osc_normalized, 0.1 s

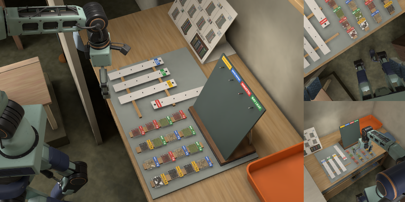R 380 111 356, 0 0 -100, 0 -100 0, 138. Base. Camera 507 -697 1303, 2 60 -80, 100 -7 -3

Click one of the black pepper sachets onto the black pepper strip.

[0.000, 0.000, 0.000, 0.000, 0.000, 0.000, -1.00, 0.145, 0.041, 0.000]
